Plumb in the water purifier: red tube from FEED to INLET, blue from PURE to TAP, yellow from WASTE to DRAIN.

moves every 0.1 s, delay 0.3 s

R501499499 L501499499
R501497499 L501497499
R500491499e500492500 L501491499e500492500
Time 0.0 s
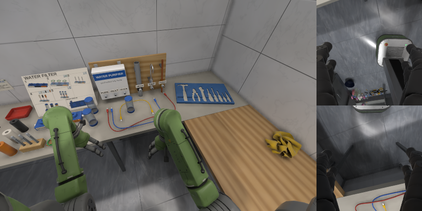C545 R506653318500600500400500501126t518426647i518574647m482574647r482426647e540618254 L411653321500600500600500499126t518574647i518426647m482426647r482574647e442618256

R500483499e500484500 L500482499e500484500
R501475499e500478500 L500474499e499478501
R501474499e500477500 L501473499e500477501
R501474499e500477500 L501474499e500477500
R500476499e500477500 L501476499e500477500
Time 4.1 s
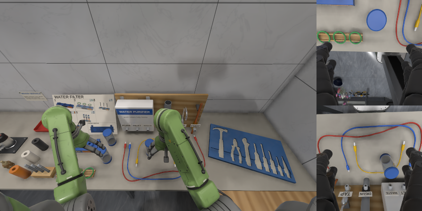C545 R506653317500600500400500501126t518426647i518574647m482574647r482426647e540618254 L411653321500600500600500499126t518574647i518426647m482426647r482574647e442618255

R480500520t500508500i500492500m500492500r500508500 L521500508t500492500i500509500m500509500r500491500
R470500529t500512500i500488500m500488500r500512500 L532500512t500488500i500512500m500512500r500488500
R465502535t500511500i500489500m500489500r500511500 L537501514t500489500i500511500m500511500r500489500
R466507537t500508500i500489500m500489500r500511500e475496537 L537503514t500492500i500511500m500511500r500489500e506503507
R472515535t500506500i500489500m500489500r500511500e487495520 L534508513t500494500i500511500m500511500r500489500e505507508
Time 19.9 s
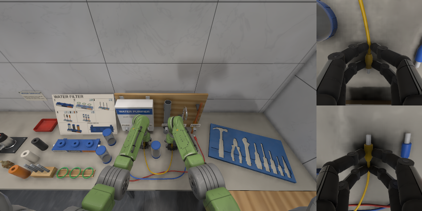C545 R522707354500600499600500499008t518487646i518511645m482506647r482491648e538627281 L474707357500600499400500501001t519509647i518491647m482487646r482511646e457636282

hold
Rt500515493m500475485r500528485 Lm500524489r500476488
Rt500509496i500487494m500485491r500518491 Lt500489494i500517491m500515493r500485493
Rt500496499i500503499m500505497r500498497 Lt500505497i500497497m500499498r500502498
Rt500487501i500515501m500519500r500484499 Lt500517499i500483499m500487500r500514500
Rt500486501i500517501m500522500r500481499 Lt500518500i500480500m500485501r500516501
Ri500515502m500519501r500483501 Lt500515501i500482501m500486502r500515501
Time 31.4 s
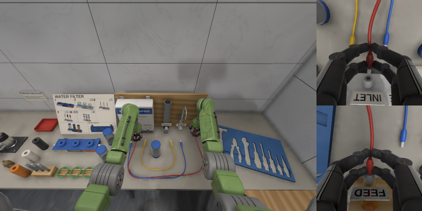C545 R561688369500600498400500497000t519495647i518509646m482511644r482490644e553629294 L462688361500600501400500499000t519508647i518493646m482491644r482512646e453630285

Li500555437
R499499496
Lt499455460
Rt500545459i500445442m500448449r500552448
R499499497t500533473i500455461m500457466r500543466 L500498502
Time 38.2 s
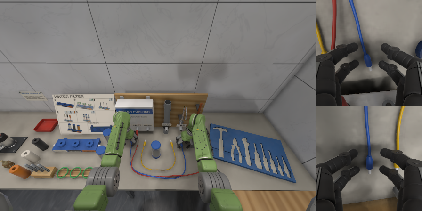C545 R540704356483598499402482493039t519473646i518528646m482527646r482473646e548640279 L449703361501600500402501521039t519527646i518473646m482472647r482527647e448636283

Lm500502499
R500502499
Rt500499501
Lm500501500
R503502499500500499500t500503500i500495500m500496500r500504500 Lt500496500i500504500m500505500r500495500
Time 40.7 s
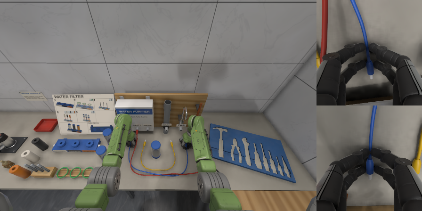C545 R547707357495600500400495493000t519494648i518510648m482516646r482486646e548640279 L449708361500600501403500525004t519506646i518486646m482487646r482516646e449637284

Rt500545457i500443433m500445444r500554443
Rm500446445r500553444
Ri500443435m500446446r500552445 Lt500490495i500514494m500512496r500488496
Lt500472481i500539474m500537477r500462477
Lt500459464i500555449m500551453r500447454
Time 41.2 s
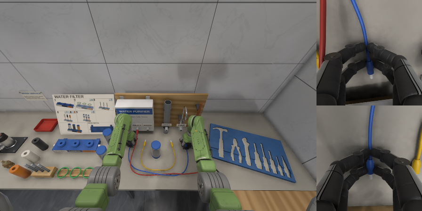C545 R547707357495600500400495493000t519495647i518509647m482513645r482491645e548640279 L449707361500600500403500525001t519503648i518486647m482486646r482516646e449637284

R500500499t500545459 L500502498t500456457i500557439m500553444r500446445
R500492499499501502500 L500494498500499500500m500552445r500447446
R501482499499501504500 L500484496500498500500t500457458i500557440m500552446
R501471499500502508500 L501472492500497500500t500458460i500556443m500550450r500451451
R501465498499503513500i500444436 L501464487500495500500t500461467i500553453m500547459r500454460
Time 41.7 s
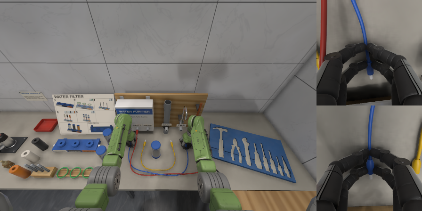C545 R546707356494600500400494493000t519494646i518508647m482513645r482491644e548640279 L449707361500600500403500525000t519502646i518487646m482491644r482510644e449637284

R498465498499504515500 L499463484501495500500t500465473i500548462m500542467r500459468
R495468500499504515500 L496467484501495500500t500464472i500550459m500543465r500457466
R488479501499503512500 L490479489500496500500t500461467i500553452m500547458r500454459
R483488504499502508500 L485488496499497500500t500458461i500556444m500550450r500451452
R483496508499501504500 L485495505t500457458i500557440m500551447r500450448
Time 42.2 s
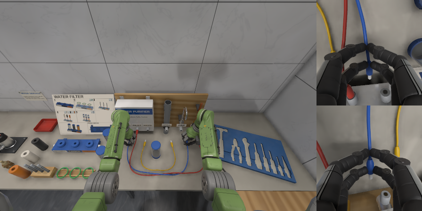C545 R546693356476597500403476499000t519494646i518508647m482513645r482491644e551638279 L449693355500600501402499518000t519502646i518487646m482491644r482509644e449635278

R488499511500500502500 L489498511t500457459
R494500508i500445437 L495500508
Lr500450449
hold
hold
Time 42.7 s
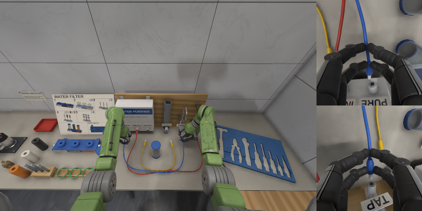C545 R539688360466594499406466501000t519494646i518507646m482513645r482491644e552636283 L443689356500600501401500515000t519502646i518488646m482491644r482509644e447633278

R500499498
Ri500445438
hold
R499500499
hold
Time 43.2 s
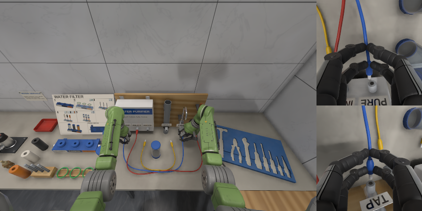C545 R538688360466594499406466501000t519494646i518507646m482513645r482491644e552636284 L443688357499600501401499515000t519502646i518488646m482491644r482509644e446633279

hold
hold
L500499499
hold
hold
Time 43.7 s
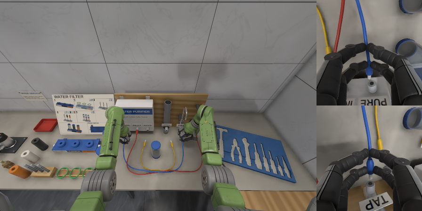C545 R538688360466594499406466501000t519494646i518507646m482513645r482491644e552636283 L443689357499600501401499515000t519502646i518488646m482491644r482509644e447633279

hold
hold
hold
Ri500446439
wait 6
L500499501500495500500
L501498503500490500500
L501498504500491500500
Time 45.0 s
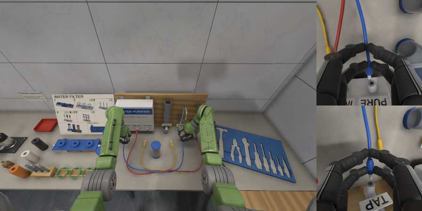C545 R538688360466594499406466501000t519494646i518506645m482513645r482491644e552636283 L443689357499600501401499515000t519502646i518488646m482491644r482509644e447633279

L501499504
L500500504
L500499505
L500499506
L500499505
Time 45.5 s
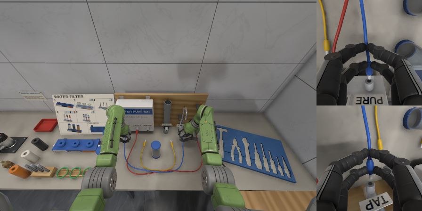C545 R538688360466594499406466501000t519494647i518506645m482513645r482491644e552636283 L443688359500600500400499504000t519502646i518488646m482491644r482509644e447632281

L500498505
hold
hold
hold
hold
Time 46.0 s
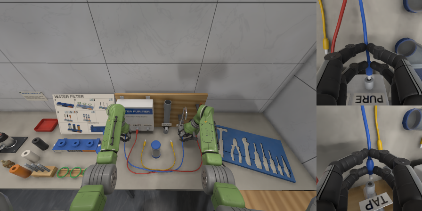C545 R538688360466594500406466501000t519493647i518506645m482513645r482491644e552636284 L443689361499600500400499505000t519502646i518488646m482491644r482509644e447631285

Rt499542462
hold
L500498501
L500498497
L500499495
L500499493
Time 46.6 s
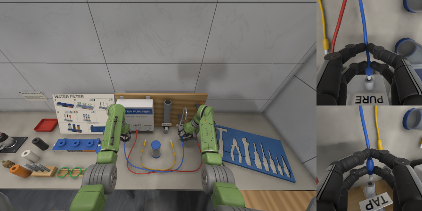C545 R538688361466594500406466501000t519497644i518506645m482513645r482491644e552636285 L443689361499600500400499505000t519502646i518488646m482491644r482509644e447631284

Ri500446440
hold
hold
hold
hold
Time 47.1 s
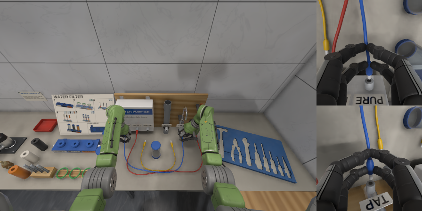C545 R538688359466594499406466501000t519498644i518506645m482513645r482491644e552636283 L443688358499600501400499505000t519502646i518488646m482491644r482509644e447632280

hold
hold
L501499499
hold
hold
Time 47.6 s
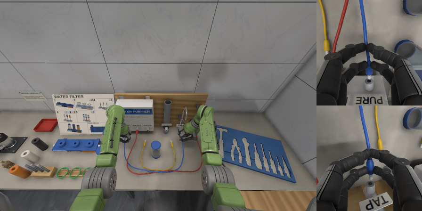C545 R538688360466594499406466501000t519498644i518506645m482513645r482491644e552636283 L443688358499600500400499505000t519502646i518488646m482491644r482509644e447632281

hold
L500498499501500499500
L499497500
L499498502
L500499503
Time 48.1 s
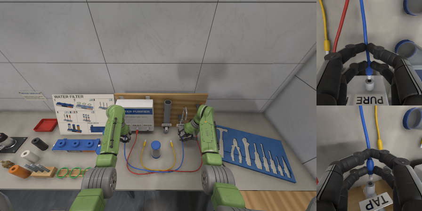C545 R538688360466594499406466501000t519498644i518506645m482513645r482491644e552636283 L444688358499600500400499505000t519502646i518488646m482491644r482509644e447632281

L500499504
L500498504
L500499502
hold
hold
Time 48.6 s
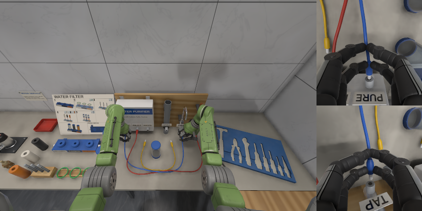C545 R538688360466594499406466501000t519498644i518506645m482513645r482491644e552636283 L444688360500600501400500505000t519502646i518488646m482491644r482509644e447632282

L500499503
L500499508
L500499512
L500498516
L500498517
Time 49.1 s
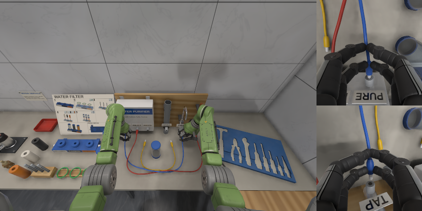C545 R538688360466594499406466501000t519498644i518506645m482513645r482491644e552636283 L443688361500600501400500505000t519502646i518488646m482491644r482509644e446631283

L501497519
L500499516
L500498514
R499502504 L500498510
Rr500552446 L500499506
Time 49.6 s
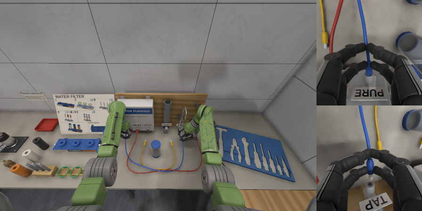C545 R538688361466594500406466501000t519498644i518506645m482513645r482491644e551636286 L443688367500600500400500505000t519502646i518487646m482491644r482509644e446629292

L500499503
L500499500e500505496
Le500504498
hold
hold
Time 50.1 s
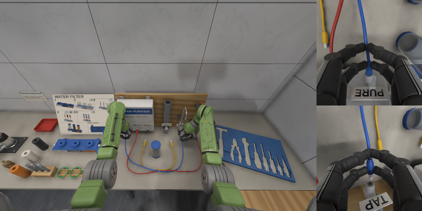C545 R538688361466594499406466501000t519498644i518506645m482513645r482491644e552636285 L443688365500600501400500505000t519502646i518487646m482491644r482509644e446629288

hold
hold
R500501504499500500500e500491506 Le500493502
R500502508
R500501509
R500501507
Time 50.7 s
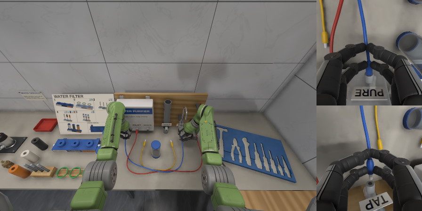C545 R538687360466594500406466501000t519498644i518506645m482513645r482491644e552636284 L443687364500600501400500505000t519502646i518487646m482491644r482509644e446630287

R500499507
R500499507
R500500508
R500499511
R500499514
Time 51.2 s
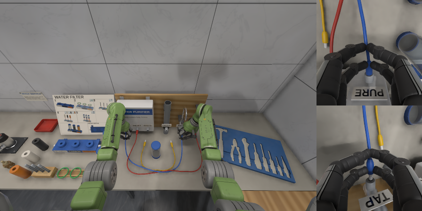C545 R538690364466594499406466501000t519498644i518506645m482513645r482491644e552634288 L443689364500600501400500505000t519502646i518487646m482491644r482509644e446630286

R501498519
R500500520m500447447
R501501521m500447448
R501501514t500538468i500449449m500454459r500545457
R501503503500500500500t500533474i500454459m500458467r500541466 L501502504r500449448 B500500500
